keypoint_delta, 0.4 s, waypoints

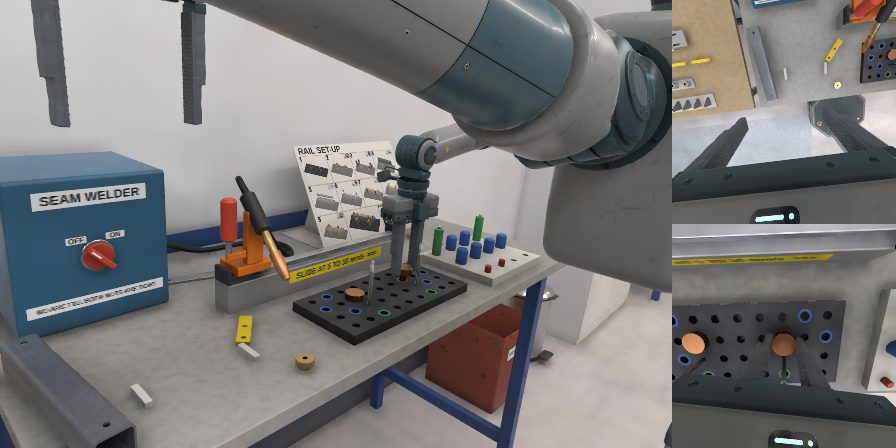R 179 392 1015, 0 100 0, 83 0 56, 39. L -213 45 519, 0 100 0, 71 0 71, 128. Base. Camera 444, 2 28 96, 100 -6 0

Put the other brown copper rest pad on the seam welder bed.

R500519500508500505491500494 L500500500500500500500500500 B500500500
